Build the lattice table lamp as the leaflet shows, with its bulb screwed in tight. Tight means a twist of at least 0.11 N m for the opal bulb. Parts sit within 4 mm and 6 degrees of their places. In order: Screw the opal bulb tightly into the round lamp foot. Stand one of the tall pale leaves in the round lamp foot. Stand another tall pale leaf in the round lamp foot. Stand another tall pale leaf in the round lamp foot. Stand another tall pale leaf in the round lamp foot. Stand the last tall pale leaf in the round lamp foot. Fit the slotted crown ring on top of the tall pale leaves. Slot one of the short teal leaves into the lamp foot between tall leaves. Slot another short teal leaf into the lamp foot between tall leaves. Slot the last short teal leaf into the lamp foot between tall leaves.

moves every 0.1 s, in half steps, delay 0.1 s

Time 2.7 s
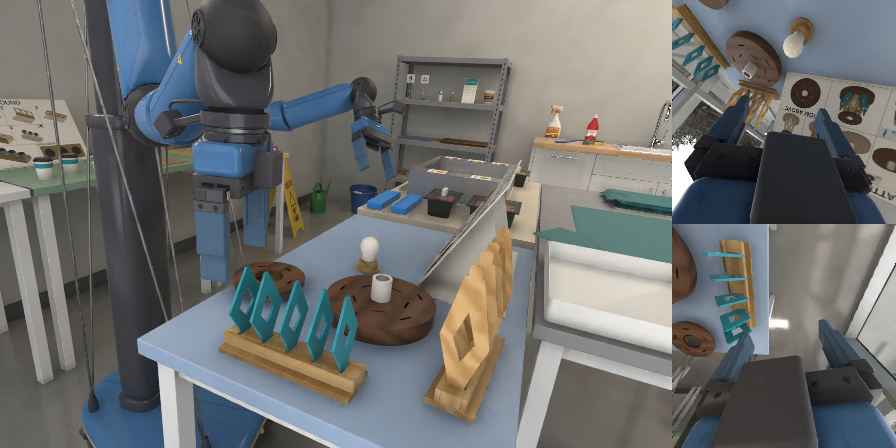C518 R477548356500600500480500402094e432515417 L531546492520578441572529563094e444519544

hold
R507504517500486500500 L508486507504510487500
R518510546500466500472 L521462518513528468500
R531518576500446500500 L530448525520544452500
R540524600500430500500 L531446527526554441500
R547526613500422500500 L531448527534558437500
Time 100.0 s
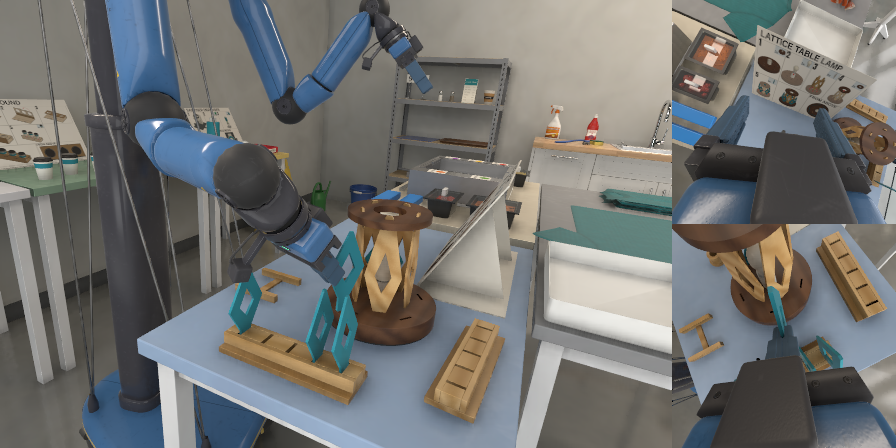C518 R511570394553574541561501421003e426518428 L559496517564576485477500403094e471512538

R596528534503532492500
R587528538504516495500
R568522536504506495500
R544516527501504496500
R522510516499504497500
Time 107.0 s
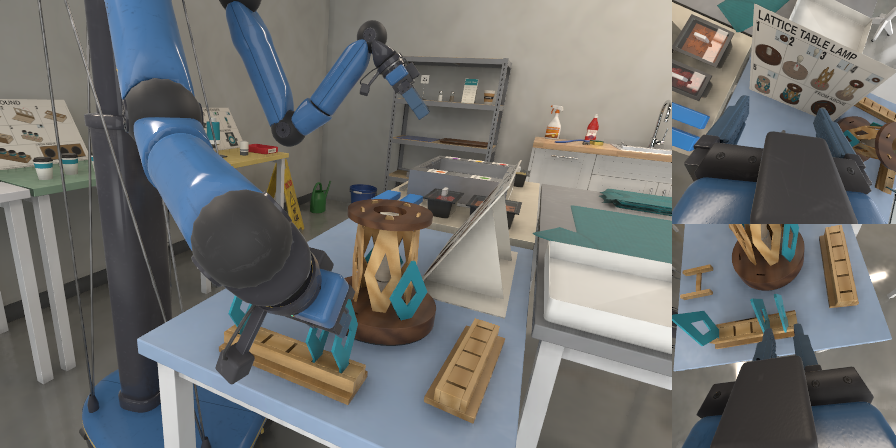C518 R505569361532569565589500455028e445513390 L560511517564576485477500403094e472527538

L497502501
hold
hold
R498514499
R499530497
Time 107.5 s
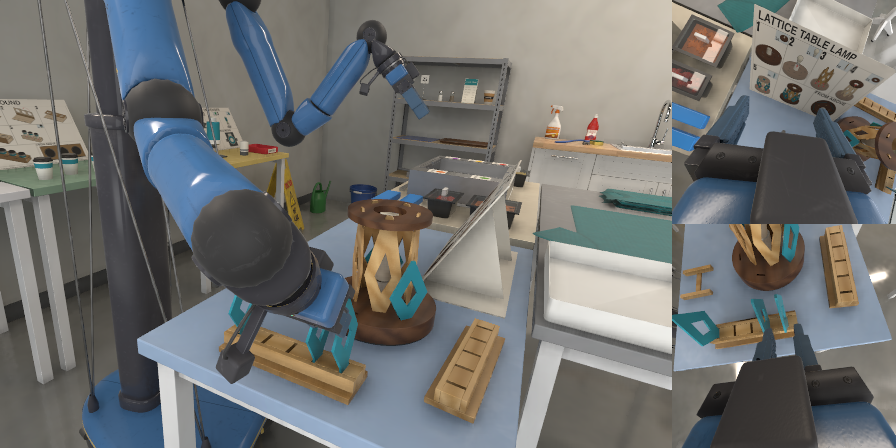C518 R505570361532569565589500455028e445512389 L559512517564576485477500403094e471527538

R499532497
R500526500
R499516502
R501510503
hold
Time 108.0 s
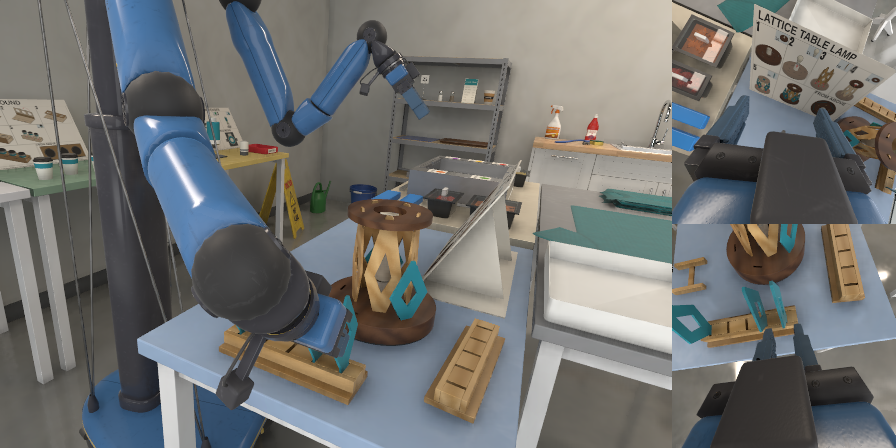C518 R505576361532569565589500455028e446510387 L559512517564576485477500403094e471527538

hold
hold
R508518515497500501500
R517536531
R518538535498502499500
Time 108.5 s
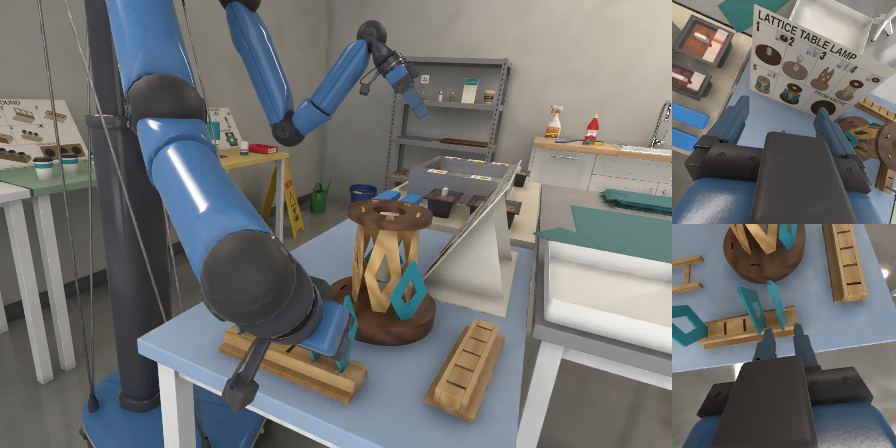C518 R506581364532570564589500455028e447511389 L559512517564576485477500403094e471528538

R514528528498502499472
R507516517500500500500
hold
R501500498
hold
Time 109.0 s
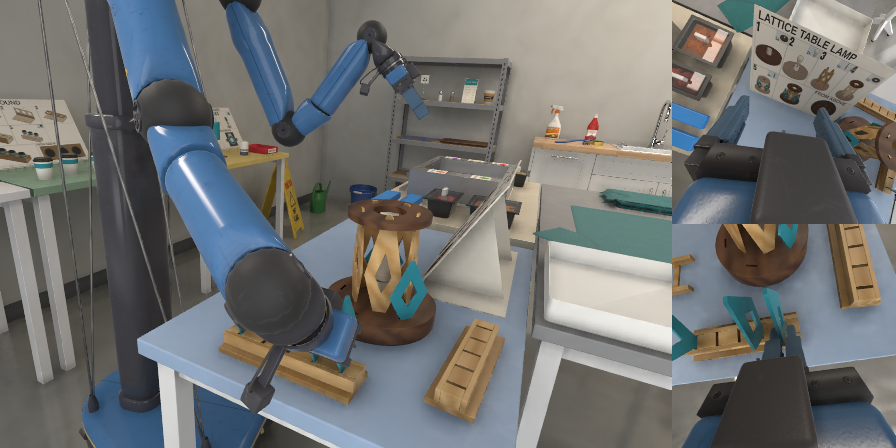C518 R508585368532570564589500455003e448512391 L559512517564576485477500403094e471527538

hold
R500496500
R500476500
R499456502500502500500
R502450507500510500500
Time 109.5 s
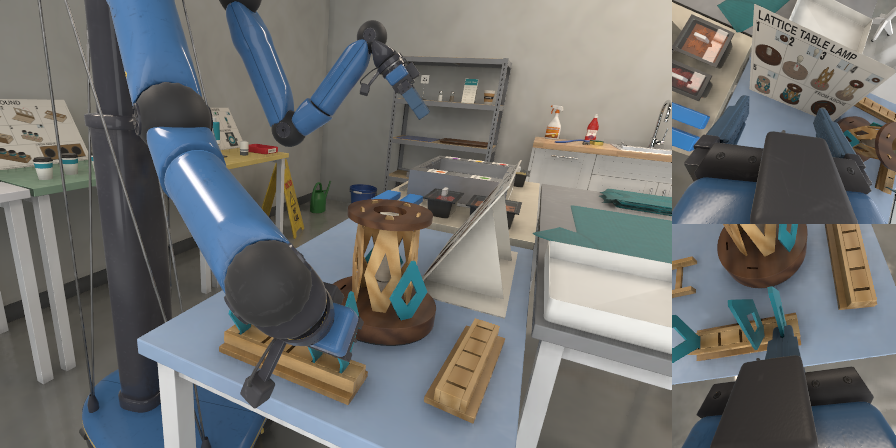C518 R509580368532570563589500454003e446515394 L560512517564576485477500403094e471527538

R506452515501522498500
R509452522500536500500
R509452528500548500500
R510450533501554498500
R509456543501562498500
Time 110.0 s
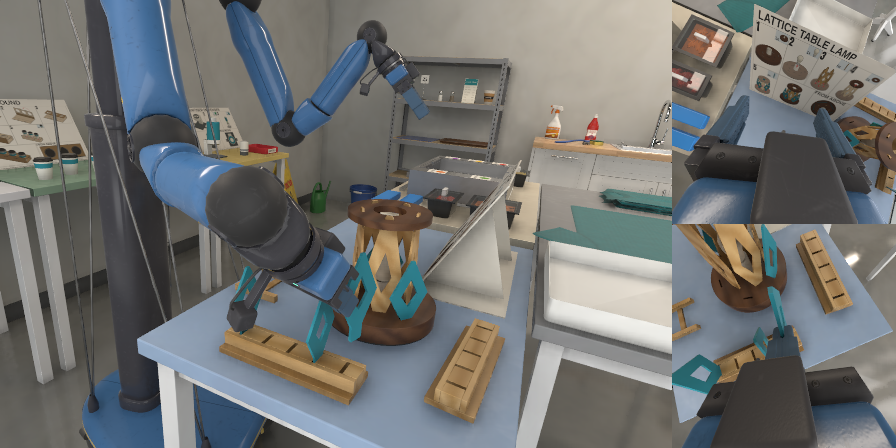C518 R511567374553571547567499426003e434528412 L559512517564576485477500403094e471527538

R506464553502574501500
R500480563502582501500
R492504573501586498500
R486522573501582498500
R485526563499568496500
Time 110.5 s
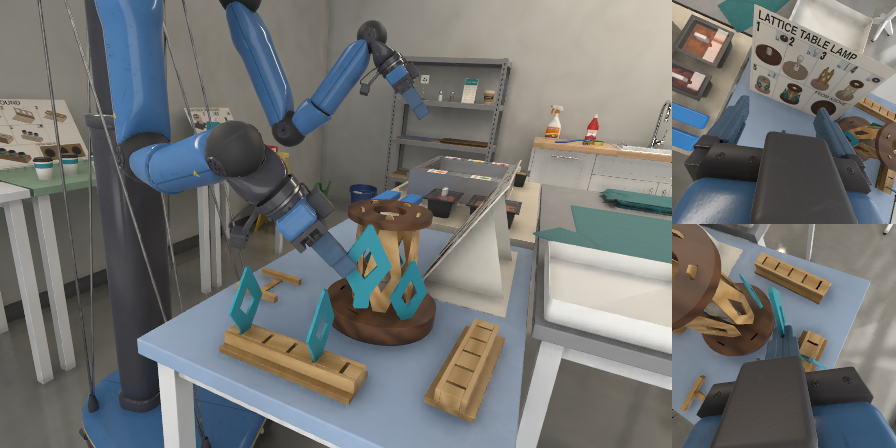C518 R510565391570572499498500400003e410535444 L559512517564576485477500403094e471527538

R488528553499554496500
R488530549501548498500
R490530547501546498500
R499528548501544498500
R505524548501542498500
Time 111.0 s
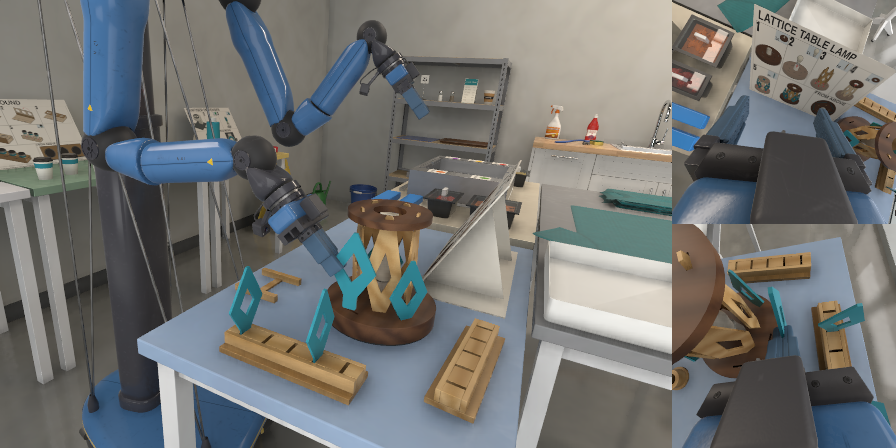C518 R508572405563570466453500412003e394533446 L559512517564576485477500403094e471527538

R507522547500542500500
R511518537500534500500
R514512526501526498500
R512508515501516498500
R506502508500508500500
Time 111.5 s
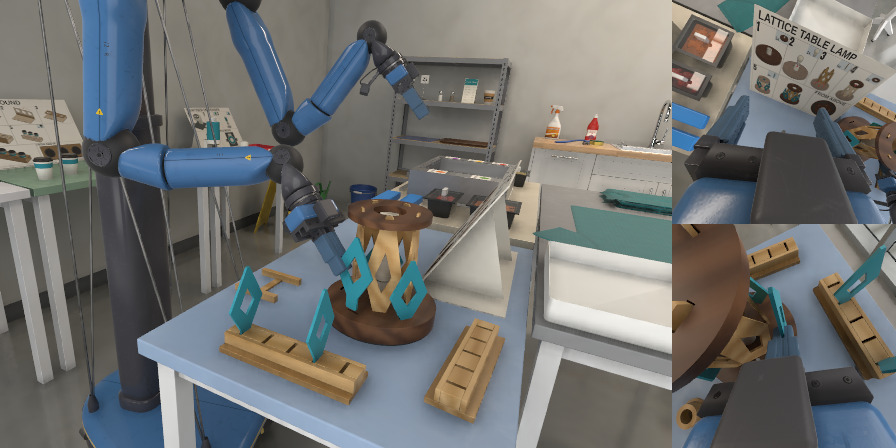C518 R511577414552569450431500428003e401534440 L560512517564576485477500403094e471527538

R501500503
hold
hold
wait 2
R499502502
R499504502
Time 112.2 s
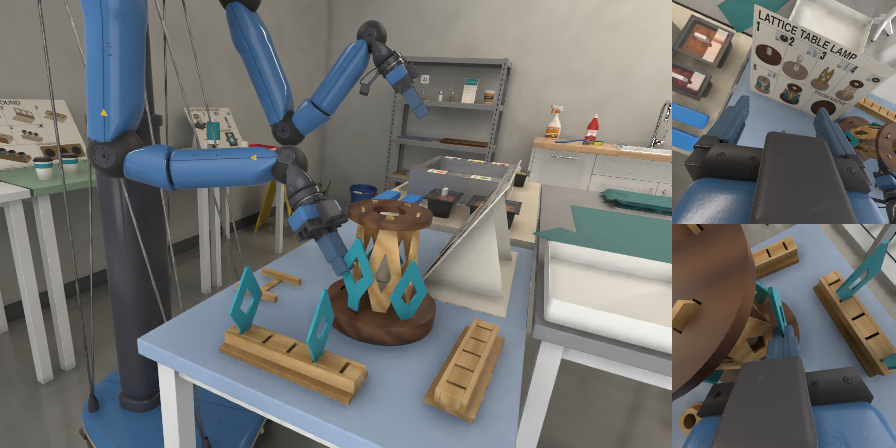C518 R511577414551569449430500429003e401534440 L559512517564576485477500403094e471527538

R499506502
R500508500
R500510500
R500510500
R500512500
